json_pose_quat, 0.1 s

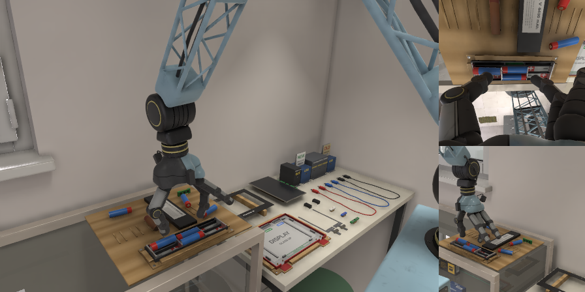R 603 144 69, -1 -8 -100, -15 -98 8, 80, tips 0 -53 176, 30 125 157, 0 50 178, -30 125 157. Camera 106 544 465, 65 -69 -31, -72 -69 1
{"arm": {"position": [0.603, 0.144, 0.069], "rotation": [0.042, 0.996, -0.078, -0.003], "gripper": 0.080, "thumb": [0.000, -0.053, 0.176], "index": [0.030, 0.125, 0.157], "middle": [0.000, 0.050, 0.178], "ring": [-0.030, 0.125, 0.157]}}

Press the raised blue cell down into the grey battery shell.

{"arm": {"position": [0.601, 0.133, 0.064], "rotation": [0.041, 0.996, -0.076, -0.007], "gripper": 0.079, "thumb": [0.000, -0.052, 0.176]}}
